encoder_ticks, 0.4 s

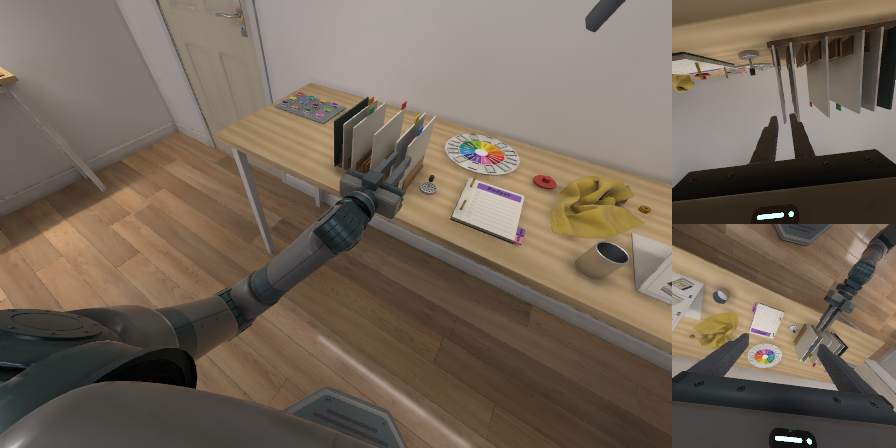R joints 123 41 -75 98 -68 104 -116, 555 -199 435, 27 18 -94, -3 98 18, 128. L joints 24 15 -37 129 -17 -59 36, 666 47 144, 96 -27 0, 27 96 0, 22. Torso joints 588. Base. Head 19 49. Camera 128 24 510, 62 21 -76, 32 -95 0
3445,2518,1195,3158,1277,3232,732,128,2324,2219,1623,3516,1860,1378,2453,22,588,0,0,2048,2263,2605

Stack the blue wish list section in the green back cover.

3445,2518,1195,3158,1276,3232,732,128,2334,2214,1623,3497,1864,1385,2454,22,588,0,0,2048,2263,2605
